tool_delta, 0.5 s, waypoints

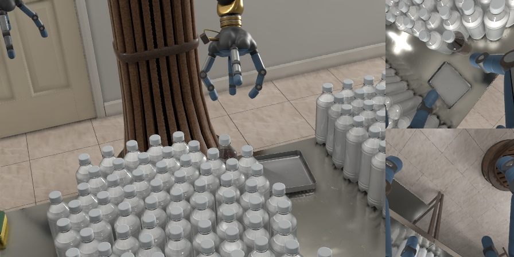R -647 816 1828, 0 100 0, 96 0 29, 195, tips 0 -110 179, 109 0 179, 0 109 179, -109 0 179. L 52 875 1498, 0 82 -57, -100 -1 -2, 83, tips 0 58 179, 146 0 157, 0 -44 179, -146 0 157. Camera 1144, -4 55 84, 100 8 0

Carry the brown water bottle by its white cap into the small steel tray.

R500500501 L538537562498512505471t500482499i499500500m500509499r500500500
